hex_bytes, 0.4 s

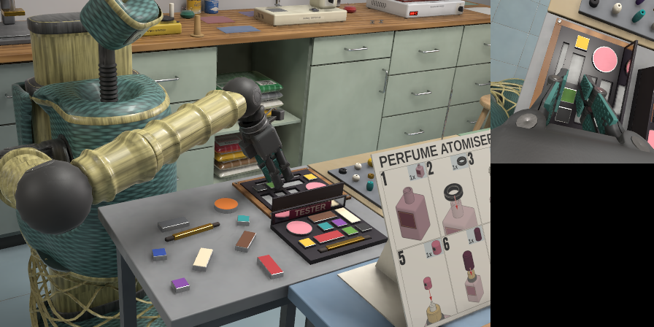R 106 600 1250, 41 88 23, 49 0 -87, 25. Camera 641, 2 42 91, 100 -5 0

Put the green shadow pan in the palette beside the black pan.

8018008008008007FFB7B
